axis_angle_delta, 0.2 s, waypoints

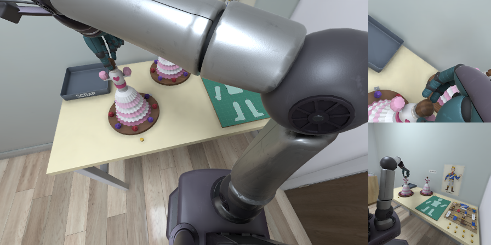R 380 383 264, 0 0 -100, 97 23 0, 31, tips 15 24 124, 24 70 125, 6 70 125, -10 41 64, -22 40 57. Base. Camera 9 157 547, 52 2 -86, 3 -100 0

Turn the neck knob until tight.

position: 0.0 0.0 0.0; rotation: 0.00 0.00 1.00 40.2; thumb: 0.0 0.0 0.0; index: 0.0 0.1 0.0; middle: 0.0 0.1 0.0; ring: 0.0 0.0 0.2; little: 0.0 0.0 0.2
base: 0.0 0.0 0.0
